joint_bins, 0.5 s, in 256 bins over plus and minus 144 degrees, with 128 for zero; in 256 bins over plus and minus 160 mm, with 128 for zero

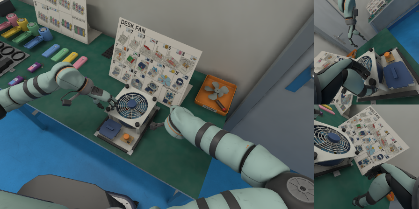R joints 96 93 -105 129 -146 53 -118, 464 -297 119, 0 1 -100, 100 5 0, 60, tips 12 3 105, 18 76 105, 3 76 105. L joints 62 30 -44 99 -133 84 142, 473 -26 112, 1 -4 -100, -17 98 -4, 28, tips 12 -19 105, 18 -60 105, 3 -60 105. Torso joints 223. Base. Camera 127 -276 738, 54 7 -84, 19 -98 4

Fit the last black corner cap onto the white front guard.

127 129 127 123 127 130 133 190 128 128 128 128 128 128 128 128 128 130 128 127 127 128 130 128 35 128 119 128 128 135 128 129 135 128 130 128 128 128
